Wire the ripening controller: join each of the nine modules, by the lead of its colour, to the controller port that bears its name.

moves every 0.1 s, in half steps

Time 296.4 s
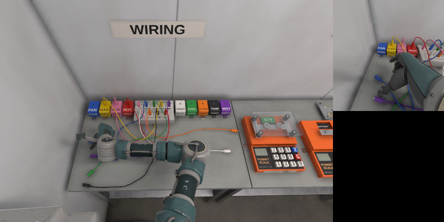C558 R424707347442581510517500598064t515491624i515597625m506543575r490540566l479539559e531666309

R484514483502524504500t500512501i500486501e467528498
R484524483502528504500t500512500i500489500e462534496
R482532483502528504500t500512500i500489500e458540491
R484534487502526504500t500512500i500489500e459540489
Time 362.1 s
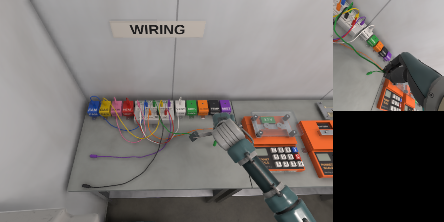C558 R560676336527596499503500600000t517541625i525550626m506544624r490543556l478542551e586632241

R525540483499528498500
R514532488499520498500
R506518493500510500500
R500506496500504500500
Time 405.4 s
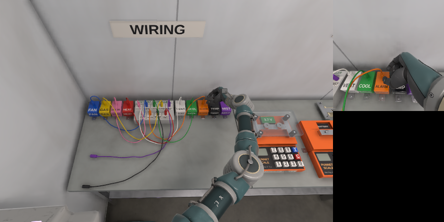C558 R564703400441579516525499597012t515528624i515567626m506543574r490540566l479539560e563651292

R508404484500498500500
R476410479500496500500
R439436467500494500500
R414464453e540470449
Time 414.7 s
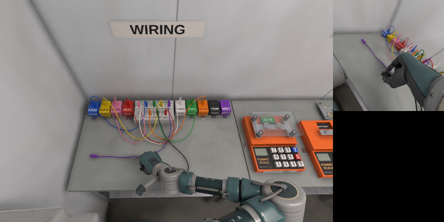C558 R481710312472596505454482587005t516530624i516555626m506545563r490543556l478542551e580639268

R583488512515474474500
R580490510516472476500
R577490509516472476500
R574490511516472476500
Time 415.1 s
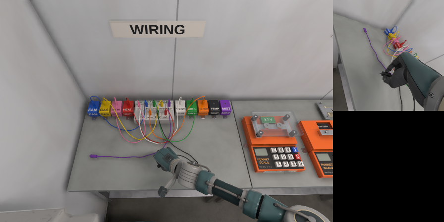C558 R501707315488598514434482573005t516530624i516555626m506545563r490543556l478542551e585634250

R570492508515472474500
R568494507515472474500
R567494505515472474500
R565496506515472474500t500513496
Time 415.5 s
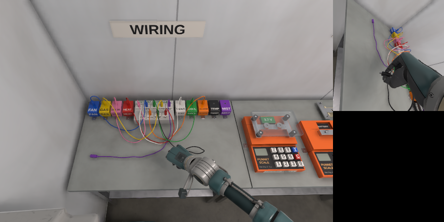C558 R516706318502597524418488556005t516530624i516555625m506545563r490543556l478542551e586636237

R562498505516472476500e501496461
R562500503516472476500
R562500503515472474500
R560502504515472474500
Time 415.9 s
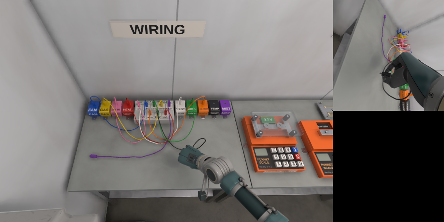C558 R529706319511593534409496540005t515530624i516555626m506545563r490543556l478542551e586635229

R557502502515472474500
R557506502516472476500
R556506501516472476500
R556510501516472476500
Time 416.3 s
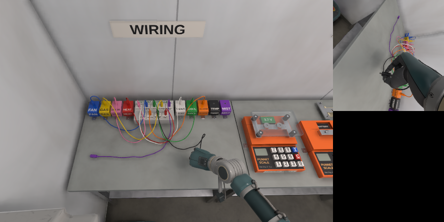C558 R543707320519585549402511519005t515530624i516555626m506545563r490543556l478542551e585635224

R556512501515472474500
R559516497515474474500
R559518497516474476500
R561522497516472476500e495514478
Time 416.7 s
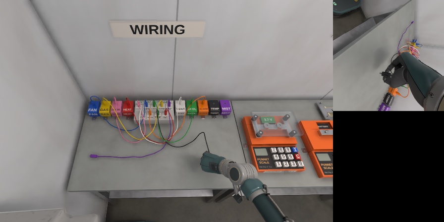C558 R556710320522575563404526502005t515530624i516555626m506545563r490543556l478542551e584635220

R566526497516472476500
R570532497516472476500
R572536496516474476500
R568538498511480480500
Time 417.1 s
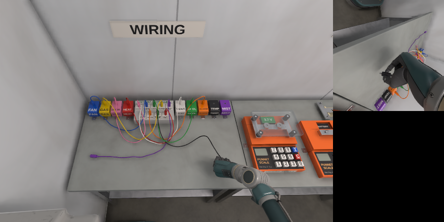C558 R571717320520564575410542488005t515530624i516555626m506545563r490543556l478542551e584638217

R562538498508488488500
R549530499504494494500i502489496
R534522499
R517512499
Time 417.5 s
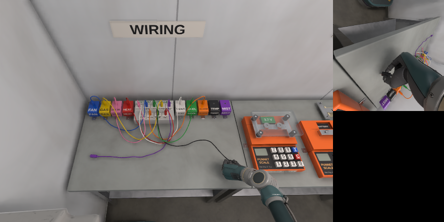C558 R581723320520561577412546486005t515531624i516555626m506545563r490543556l478542551e584640219

hold
hold
hold
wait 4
Rt501508498i501493498
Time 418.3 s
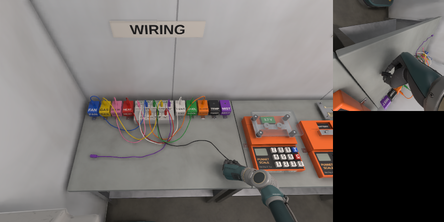C558 R581724320520561577412546486005t515531624i516555626m506545563r490543556l478542551e584640219

R497498497t500501500i500499500
Rt500499500i500501500
Rt500498500
Rt500498500i500502500
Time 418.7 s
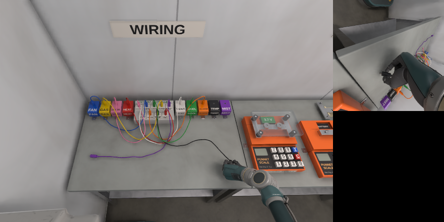C558 R581724320520561577412546486008t515528624i516557626m506545563r490543556l478542551e584640219

Rt500498500i500502500
Rt500495500i499509499m500499503r500499502l500499502
Rt500496500m500499504r500499504l500499503
Rt500499500m500499507r501497505l501498506
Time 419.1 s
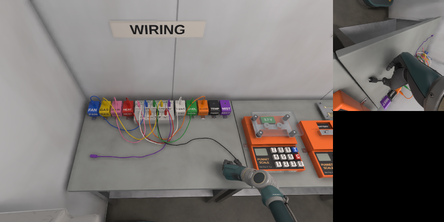C558 R581724320520561577412546486015t515524624i516565625m506544566r490541559l478541553e584640219

Rt500502500m500500504r500499506l500499503
Rt500503500m500500502
Rm500500502r500501503l500500502
Rr500500502
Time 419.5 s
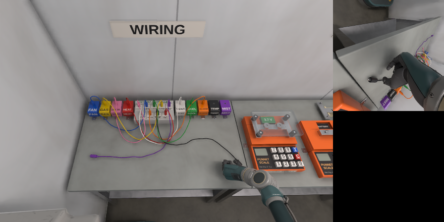C558 R581724320520561577412546486013t515527624i515566625m506544570r490541564l478540557e584640219

Rm500500502r500500502
Rm500500502l500500502
Rm500500502
R498496494m500500502l501500501
R498492484m500500502
R498486473l501499501
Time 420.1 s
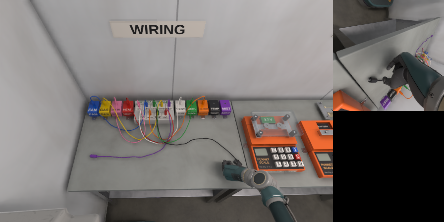C558 R581723319520561577412546486013t515527624i515566625m507544573r490541566l479540559e584640218

R500478463
R497468460
R491456463
R486446471
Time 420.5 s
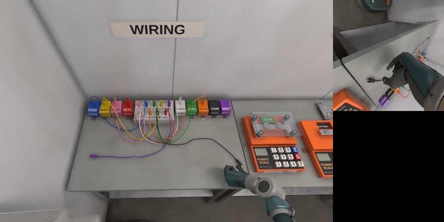C558 R580717311520561577412546486013t515527624i515566625m507544574r490540566l479539560e581640208

R482442482e486500465
R484450492
R488472498
hold
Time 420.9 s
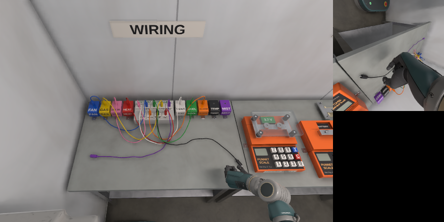C558 R578707308520561577412546486013t515527624i515566625m507544574r490540566l479539560e578639202

hold
hold
hold
R499490509502506499500
R502482516503514501500
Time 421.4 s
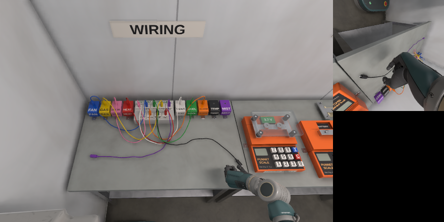C558 R578707309521561577412546488013t515527624i515566625m507544574r490540566l479539560e578639202

R501484519507524501500
R498492516509534501500
R496498512509538501500
R496498512509538501500
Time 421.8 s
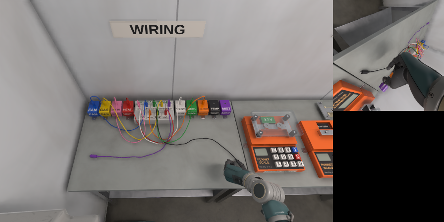C558 R579705313537557573412546509013t515527624i515566625m507544574r490540566l479539560e578636202

R497500514510538503500
R495502515510538503500
R495502515510538503500
R495502515511538500500e493568492
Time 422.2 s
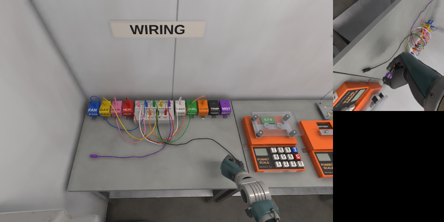C558 R579705315555553564417543536013t515527624i515566625m507544574r490540566l479539560e580634204

R499502513511540500500e487592488
R500502515512540502500e486588497
R500504515510540503500e488576507
R500504515509540501500e487574516
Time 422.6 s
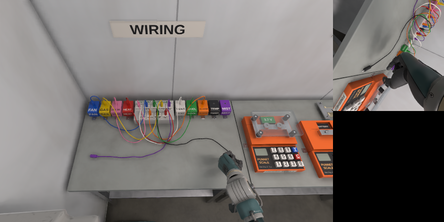C558 R580705318569550552428539558013t515527624i515566625m507544574r490540566l479539560e577652203

R500504515509540501500e488570522
R500504515511538500500e510516541
R500504515511538500500e544436571
R499504518510536503500e554396599
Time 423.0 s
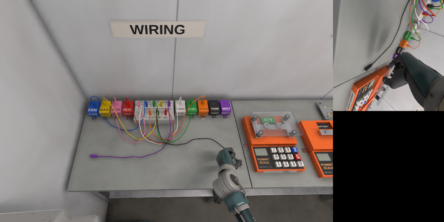C558 R581707320583547531451534580013t515527624i515566625m507544574r490540566l479539560e579655213

R496504521510536503500e543404610
R495504519512538502500e525424615
R496504517512538502500
R498504516512540502500
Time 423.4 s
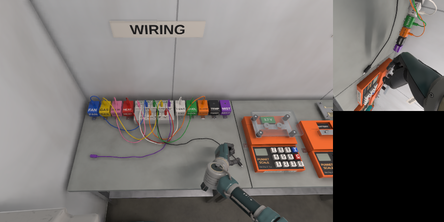C558 R581708324588546512473527592013t515527624i515566625m507544574r490540566l479539560e586638236

R500506515510540503500
R498506516510540503500
R500506515510538503500
R499506513512538502500
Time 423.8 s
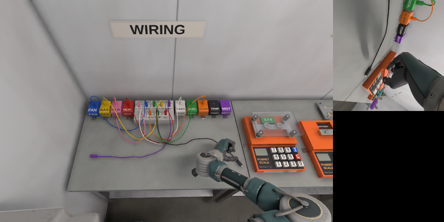C558 R582709326588547490500520598013t515527624i515566625m507544574r490540566l479539560e583630259

R501506513512540502500
R501506513510540503500
R503506512510538503500
R502506510510538503500
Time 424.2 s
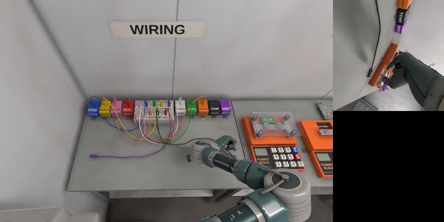C558 R583711328581550469528513595013t515527624i515566625m507544574r490540566l479539560e578629272

R504506509510538503500
R504506509510538503500
R504506509510538503500
R503508507510538503500
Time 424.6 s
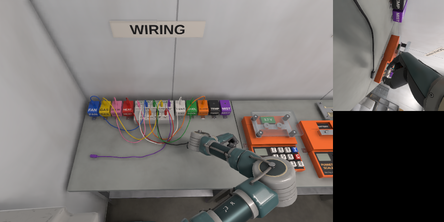C558 R584713330569554451553508584013t515527624i515566625m507544574r490540566l479539560e574631281

R505508507509538501500
R508508503509538501500
R507508501510538503500e498558496
R508510499512538502500e497558499
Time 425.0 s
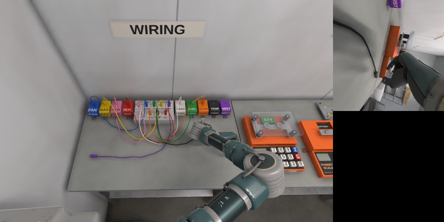C558 R584715331553558438575503567013t515527624i515566625m507544574r490540566l479539560e571637284

R514514492509532501500
R507514495506522500500
R503512492
R500504496502504499500
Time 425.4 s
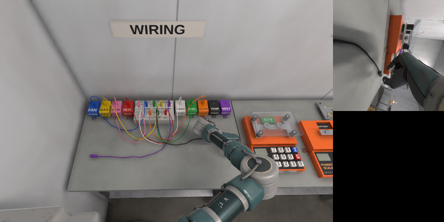C558 R586718330541561432585501553013t515527624i515566625m507544574r490540566l479539560e570642285

R500500496
R499498498500500500500
hold
R497498499
R506506489500496500500
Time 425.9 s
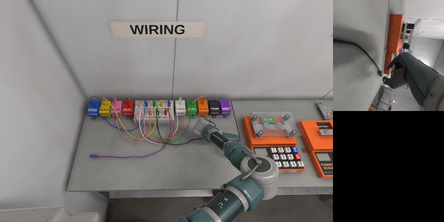C558 R586719330541561432585500552013t515527624i515566625m507544574r490540566l479539560e570642285

R519514477500492500500
R526524470500490500500
R525530470500490500500
R517532478
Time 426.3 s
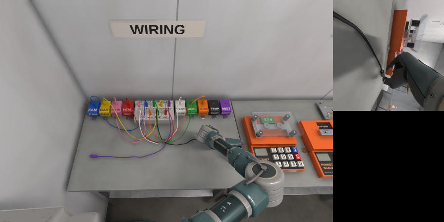C558 R591723325545561435582501557013t515527624i515566625m507544574r490540566l479539560e573643280

R509526485502496499500
R501516493
hold
Rt501503500i500498500
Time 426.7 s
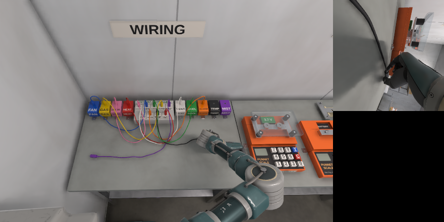C558 R593727323547561436581500559012t514528624i515566625m507544574r490540566l479539560e574644280

Rt502510498i502491498m500500498r500500498l500501498
Rt503517495i503484495m500500497r500500497l501500497
R498502496t504525491i505474490m500500497r500500497l501500497
R498500494t504525489i506472487m500500497r500500497l501500497
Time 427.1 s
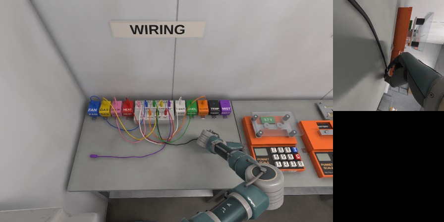C558 R593727323547561436581499559000t515537622i516562624m507544571r490540563l479539557e574644279

R496500495499500503500t503523490i505472487m500500497r500500497
R497500497m500500497r500500497l500500498
Rt503524489i505473488m500500497r500500497l500500498
Rm500500497l500500498
